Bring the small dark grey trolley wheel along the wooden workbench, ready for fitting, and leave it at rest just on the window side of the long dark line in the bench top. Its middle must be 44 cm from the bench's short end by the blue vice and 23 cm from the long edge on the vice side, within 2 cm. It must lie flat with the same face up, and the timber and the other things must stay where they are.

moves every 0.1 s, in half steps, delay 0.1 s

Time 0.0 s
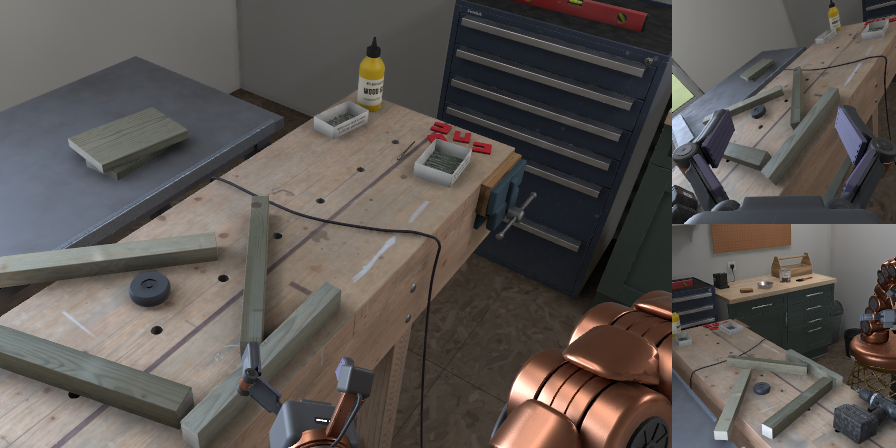C539 R497643366482509598593535514096e552603321

hold
R496502506500498500500
R489508516500494500500e504496502
R475518531498484498500e508492506
R460530550498476494500e507496524
R449540566498468494500
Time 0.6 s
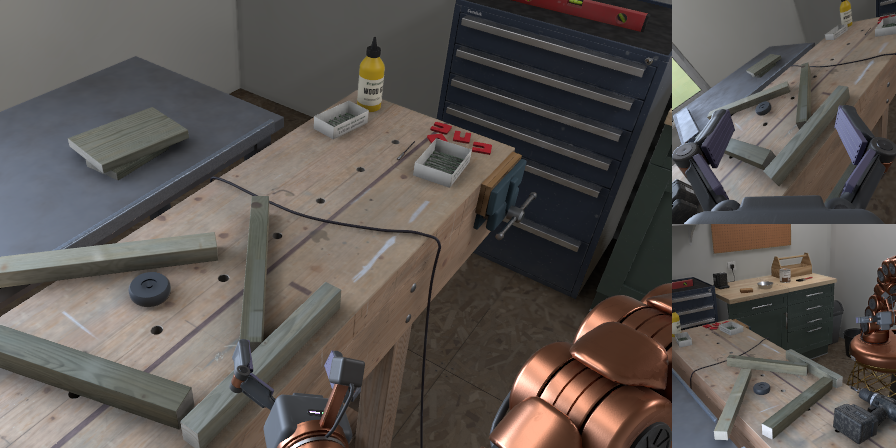C539 R492647372473510596592533523096e552603323

R443544573498464494500
R439546575496462492500
R434548577496460492497
R434548577494460492500
R436550577492460490497
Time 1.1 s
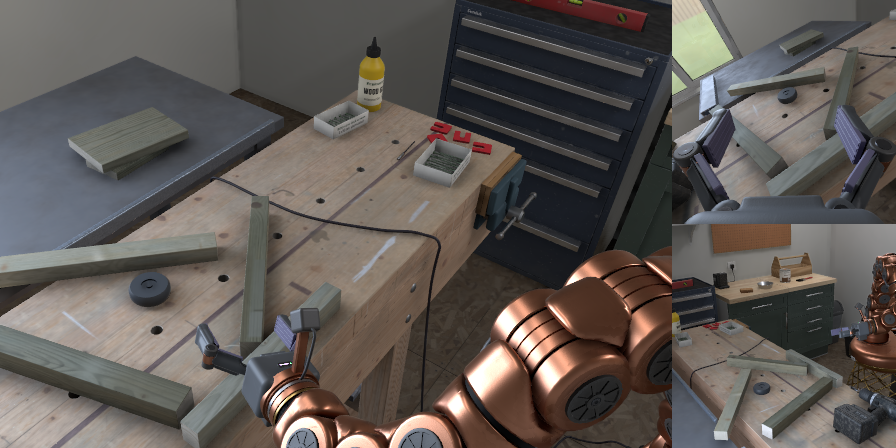C539 R475658392444513582581529551093e550606341

R438550577493460486500e488508592
R441550575493462484500e488508624
R441548571491464482500e493510650
R441542567491464480500e501516658
R445534566493464480497e509520651
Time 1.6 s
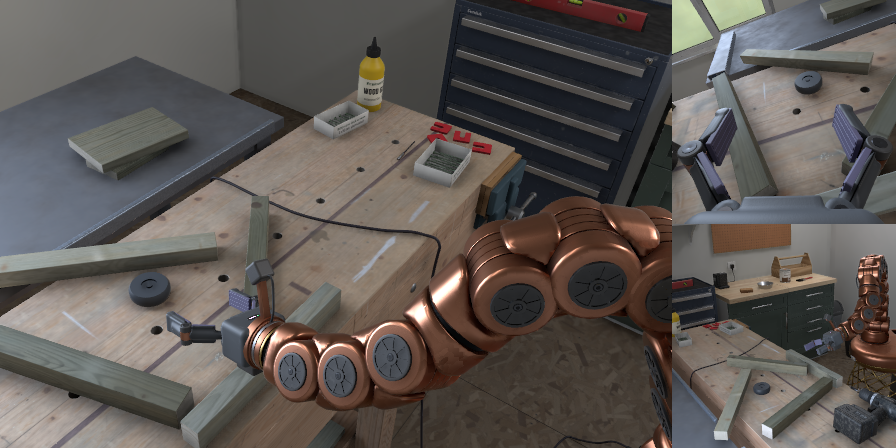C539 R459671412425528560566521572092e547610372

R449530568495466478496e504518624
R451528568495468478500e494512594
R453524568493470476500
R459526566493470474500
R463522562493470474500
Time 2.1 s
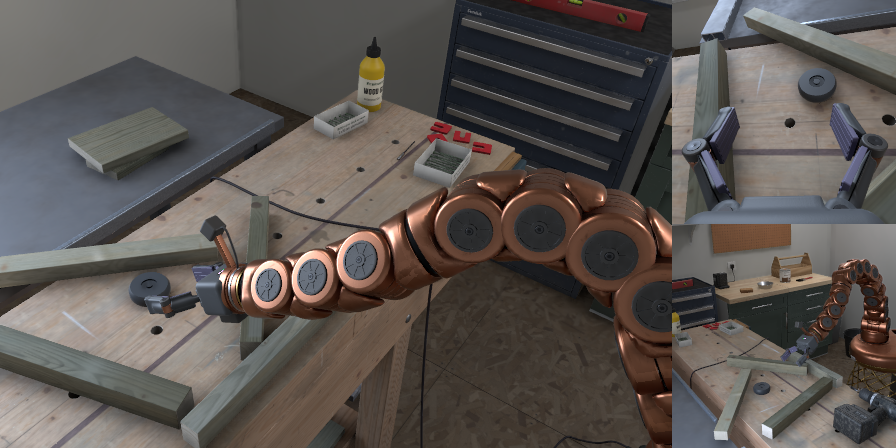C539 R446679429420548537548513587088e543613394

R467518559493472474500
R468514551493472474497
R472512543495474474500
R476514537495478476500
R481512531495480476500
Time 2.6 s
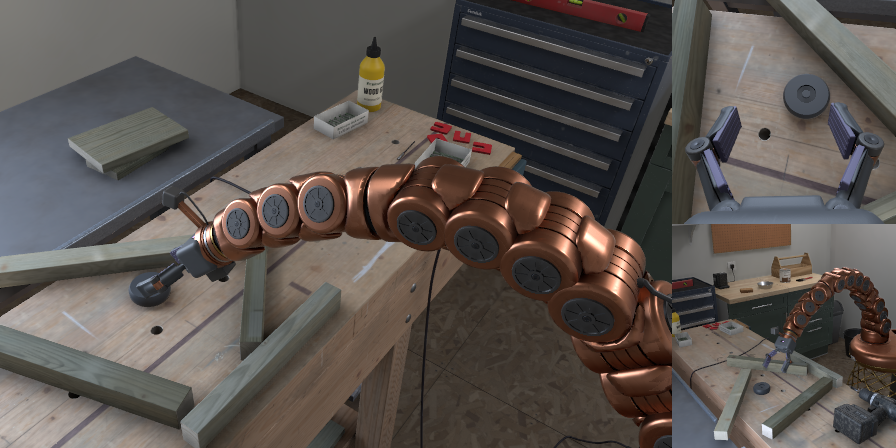C539 R439684442429569517530508595085e533618405

R483510529497484478500
R487512525499488480500e468538539
R489512522501490480500e465540526
R491516516501492480500e463548516
R493508518503494484500
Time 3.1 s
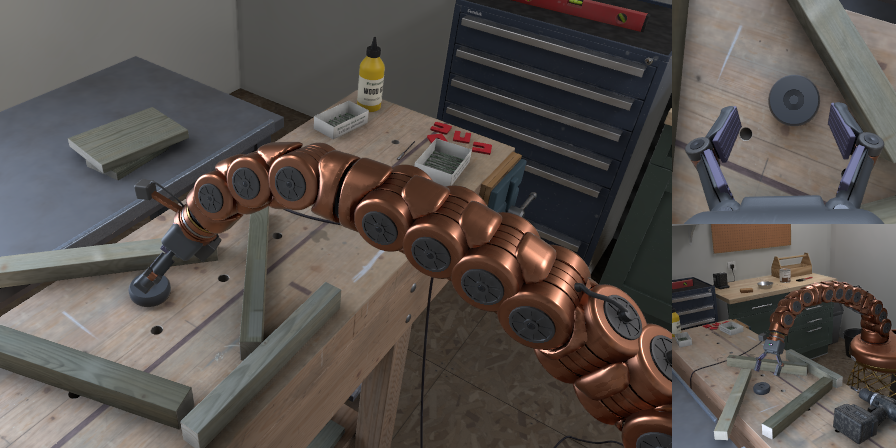C539 R435687448443582509521504598085e524629415

R494510510503496486500
R496508506503498488500
R498506502502498492500
hold
R500500502500500498500
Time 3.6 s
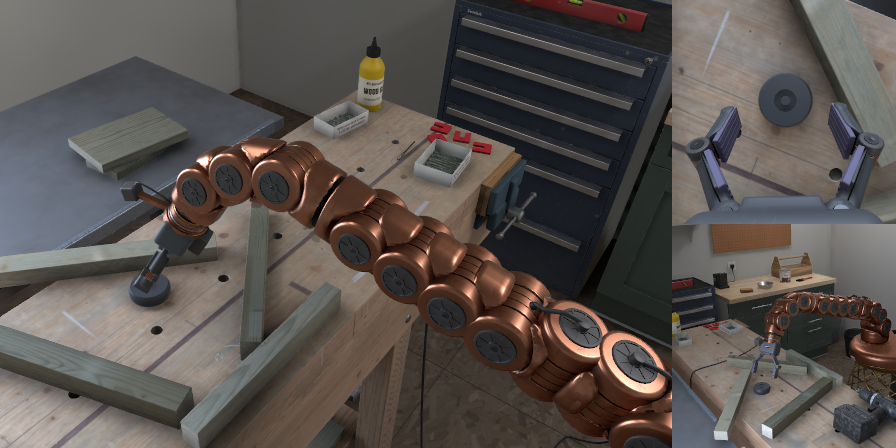C539 R434690449450586509519500598085e519638417

hold
hold
hold
hold
R496512502500500500495
R492522502
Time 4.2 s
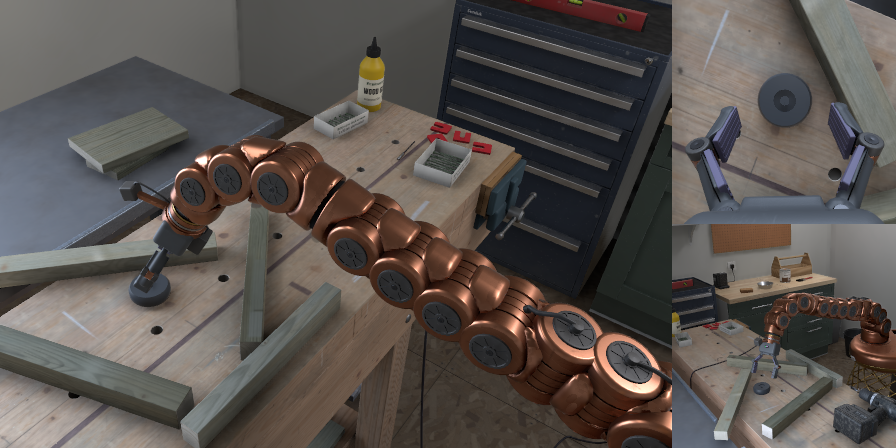C539 R434689449451587509519500598085e518642417

R486538503
R484544503
R484544503
R490534502
R494522500
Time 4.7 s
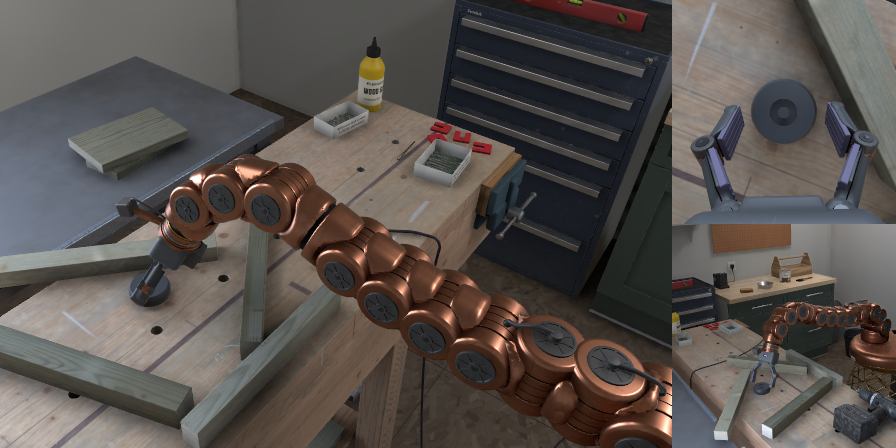C539 R431700450451587509519500598080e514654418

R498512500e500492496
Re504486496
R500498502
hold
R500500502
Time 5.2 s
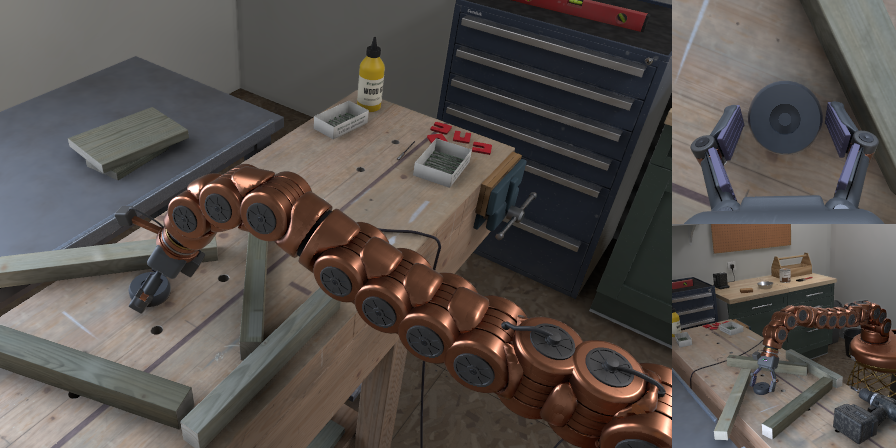C539 R430702450451587509519500598080e514654418

hold
hold
hold
R500500500
R500500500500500500487e504486498
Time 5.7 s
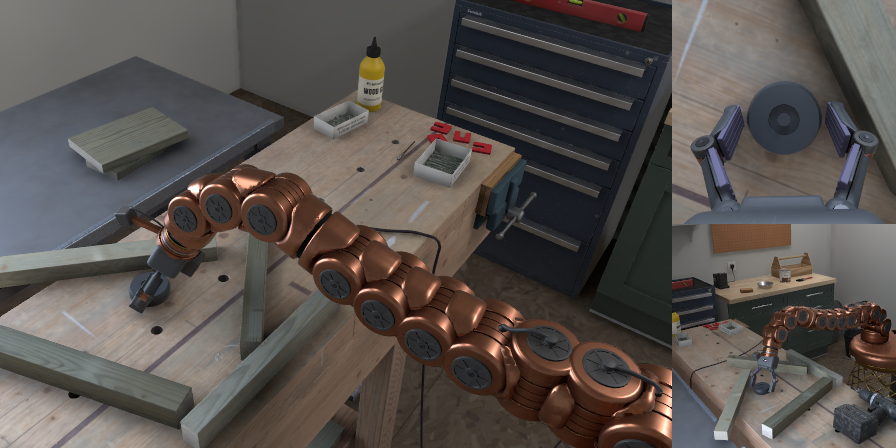C539 R430702450451587509519500598080e514655418

Re504484498
Re504492498
hold
hold
hold
R502494500500500500497
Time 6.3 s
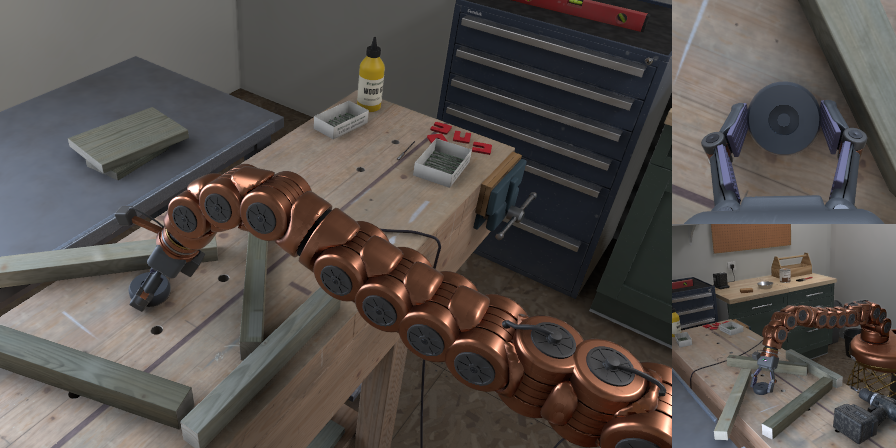C539 R430702450451586509519500598069e514653418

R504484498e500496500
R510462498
R518440501
R532424511500502500500
R547430526500504500500e528422493
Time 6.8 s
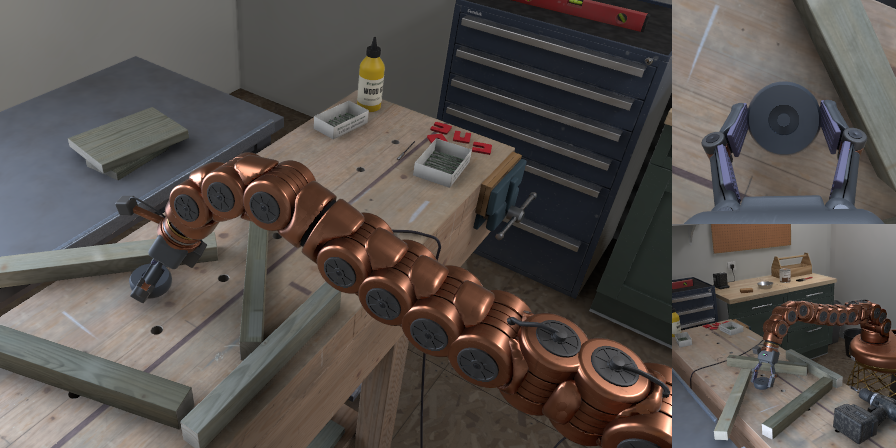C539 R433693450451586510519500598069e517643417

R558436541500506500500e538424502
R568456555500510500500
R577470576500514498500
R577480578500516498500
R580490586500520500500
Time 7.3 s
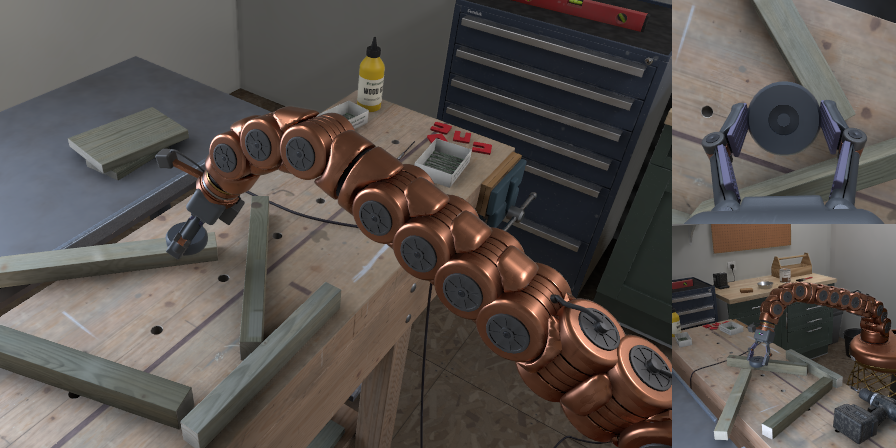C539 R450680464451586514528500596069e530626422

R580494586500520500500
R578494584500522500500
R576500586500522498500
R576498584500522498500
R576498586500522500500
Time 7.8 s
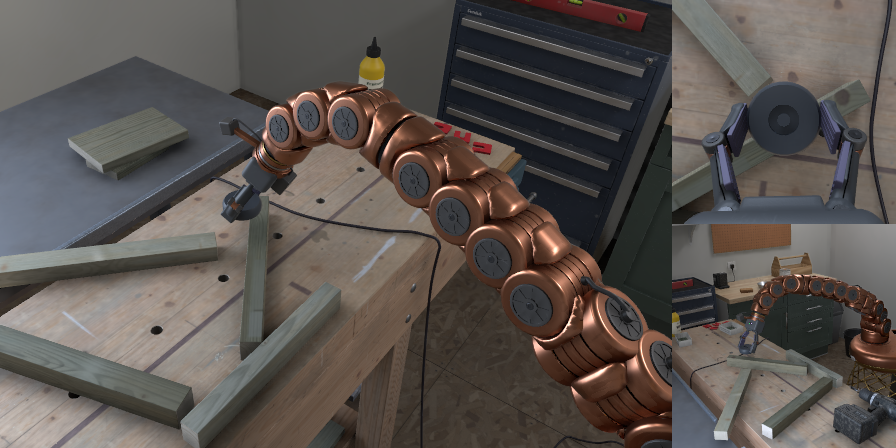C539 R471679487455586523546500589069e542622432

R578500588500520500500
R576502586500518500500
R576506584500518500500
R578510584500514498500
R574514581502510498500
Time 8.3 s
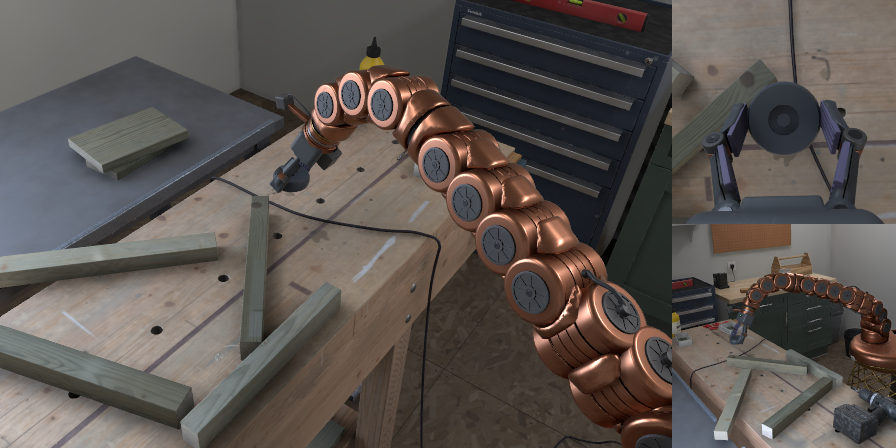C539 R492680510460587530560501580069e552627444

R567532577502508500500
R555550563
R534564536500502500500
R513558513
R502542502
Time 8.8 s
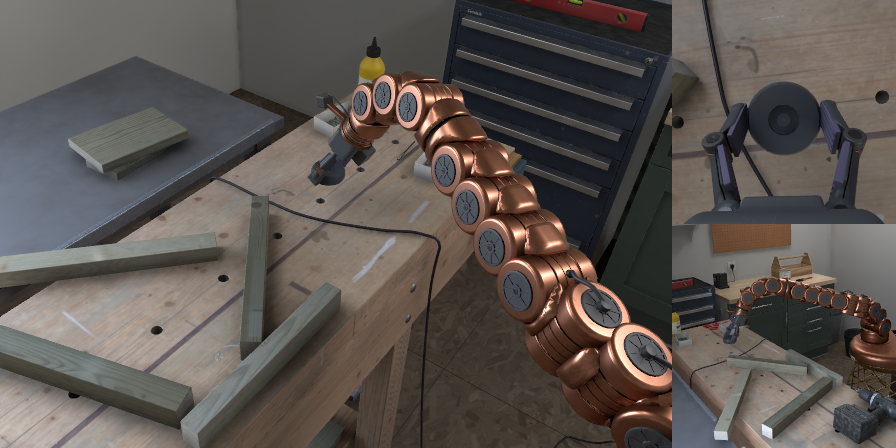C539 R506692525461587532564500577069e557637452

R500526500
hold
R500502498
hold
hold
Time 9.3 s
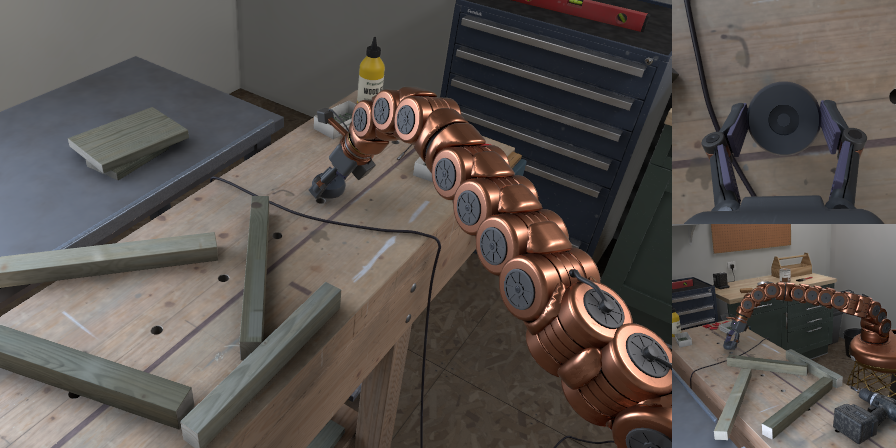C539 R506697525461586532564500577069e558638452

R500508500
R500518500
R500522500
R500518500
R500514500
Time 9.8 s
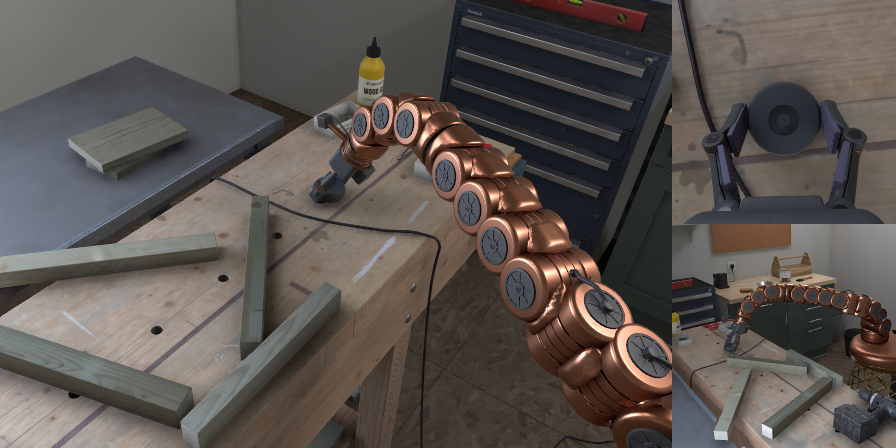C539 R506701525461587532564500577069e558639453

R500508500
R500502500
hold
hold
R500502500500500500521
hold
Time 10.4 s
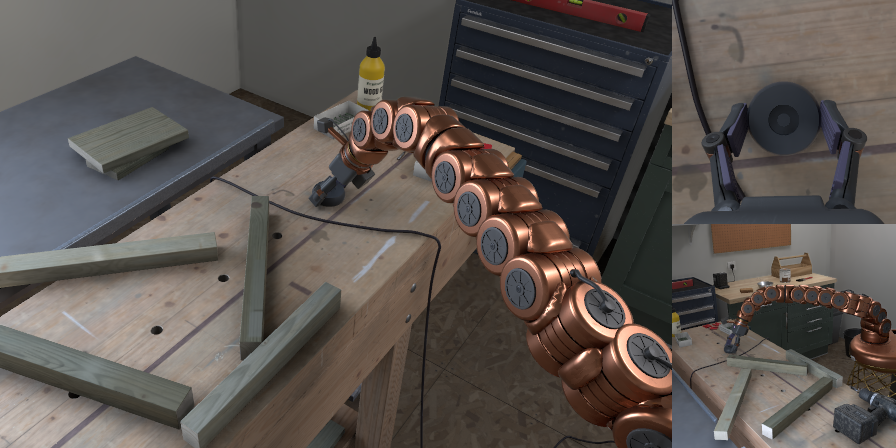C539 R506702525461586532564500577071e557640453

hold
hold
hold
hold
R500494500
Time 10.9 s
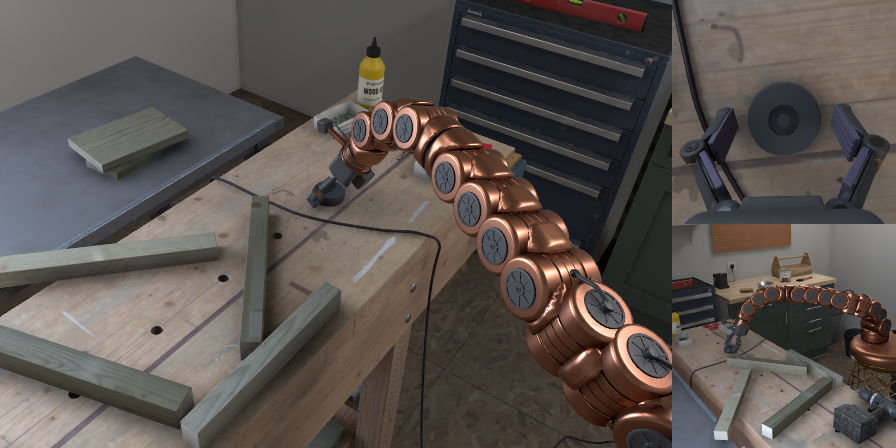C539 R506702525461586532564500577090e557640453

R502484498
R508466492
R517446487
R525430481500500500506
R531420475
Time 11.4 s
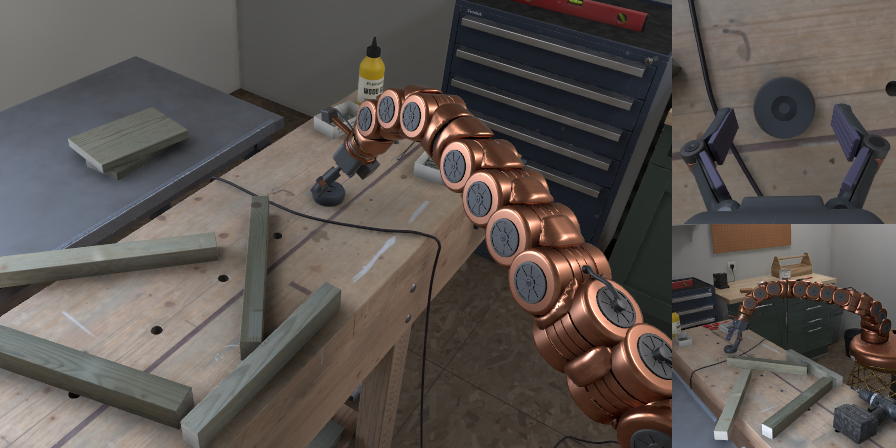C539 R509692523461586533564500577090e561630450

R533416471
R533430471
R529450477
R521466485
R512484491
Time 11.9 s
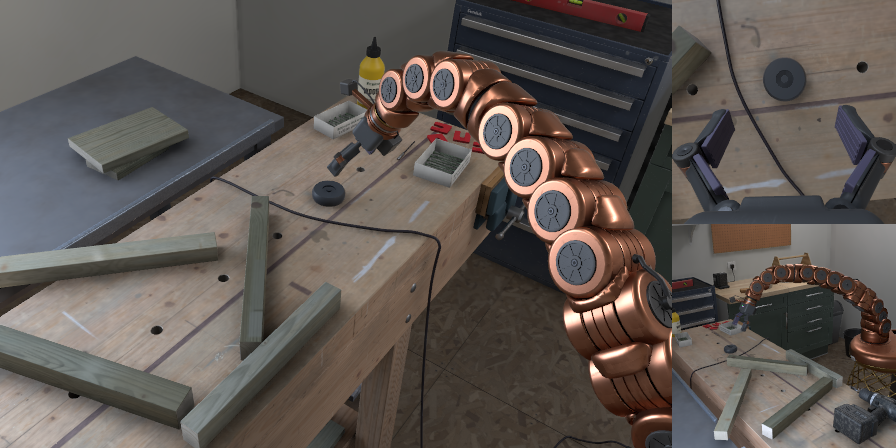C539 R516675516461586533564500577096e571615444

R504496496
R502500500
hold
hold
hold
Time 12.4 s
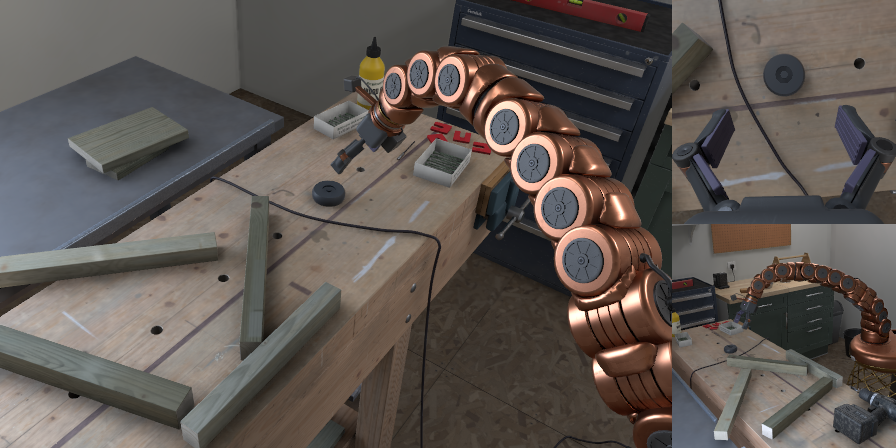C539 R517675516461586532564500577096e571614444

hold
hold
hold
hold
hold
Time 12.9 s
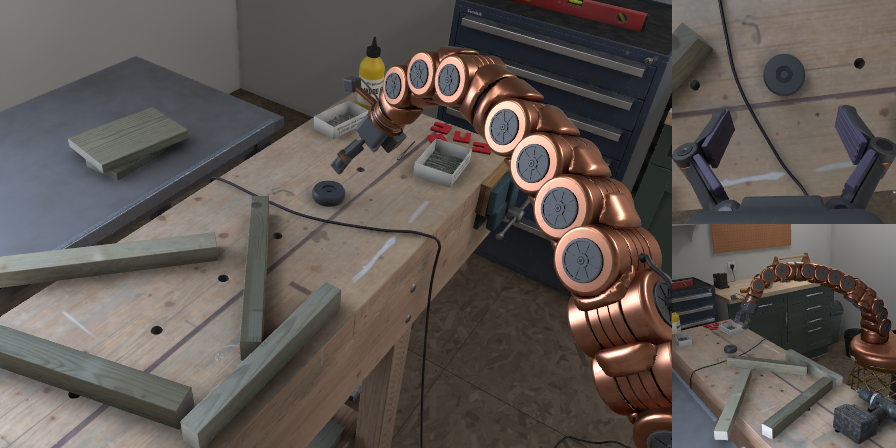C539 R517675516461586532564500577096e571614444

done
